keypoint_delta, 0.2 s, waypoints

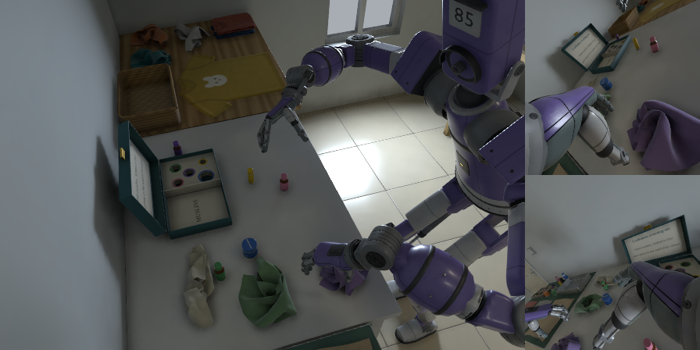R 28 750 845, 22 50 -83, -97 0 -26, 96, tips 15 -12 123, 21 106 124, 4 106 125, -13 107 122. L 124 885 509, 0 100 0, 88 0 -47, 81, tips 15 1 124, 21 -94 126, 4 -95 125, -12 -95 122. Base. Camera 971, -3 72 69, 100 5 0

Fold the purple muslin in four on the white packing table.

R500500500t500500500i500500500m500500500r500500500 L503515501455500523542499477t500476500i500526500m500527500r500527500 B500500500
